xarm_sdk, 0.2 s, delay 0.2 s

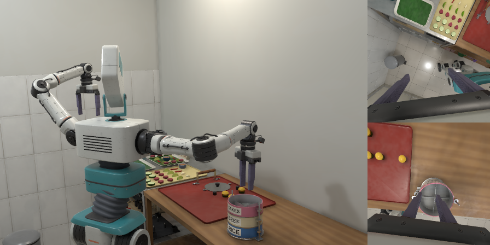R 220 -592 1018, -4 2 -100, -55 -83 0, 47. L 298 395 1285, 0 0 -100, 0 -100 0, 128. Base. Camera -1226 -1109 1568, 86 49 -17, 49 -87 -3
right.set_servo_cartesian([220.3, -592.2, 1018.4, 179.9, 2.3, -33.7])
right.set_gripper_position(312)
left.set_servo_cartesian([298.3, 395.2, 1285.4, 180.0, -0.1, 0.0])
left.set_gripper_position(850)
base.move(0.0, 0.0, 0.0)

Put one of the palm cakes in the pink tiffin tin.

right.set_servo_cartesian([304.9, -537.7, 995.9, 179.6, 1.9, -45.7])
right.set_gripper_position(308)
left.set_servo_cartesian([298.6, 395.3, 1285.3, 180.0, -0.1, 0.0])
